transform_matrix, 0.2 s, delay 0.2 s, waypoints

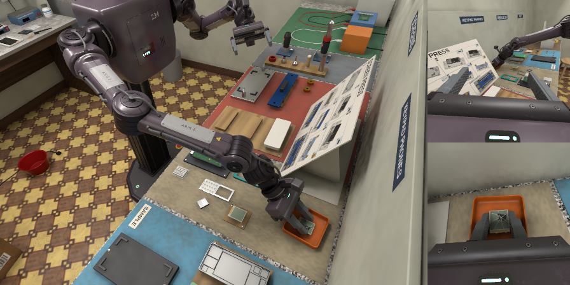R 824 -188 22, 73 4 -68, 5 -100 0, 36. L 427 196 267, 63 -78 -7, -77 -61 -18, 110. Base. Camera 844 -577 712, -43 53 -73, 81 58 -6
right matrix: 0.678 0.047 0.733 0.824 0.030 -0.999 0.036 -0.188 0.734 -0.003 -0.679 0.022; gripper: 0.036
left matrix: -0.100 -0.774 0.626 0.427 -0.170 -0.606 -0.777 0.196 0.980 -0.184 -0.071 0.267; gripper: 0.110
base: 0.000 0.000 0.000

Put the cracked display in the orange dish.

right matrix: 0.683 0.055 0.729 0.823 0.038 -0.998 0.040 -0.187 0.730 0.000 -0.684 0.020; gripper: 0.033
left matrix: -0.102 -0.774 0.626 0.427 -0.171 -0.606 -0.777 0.196 0.980 -0.186 -0.071 0.267
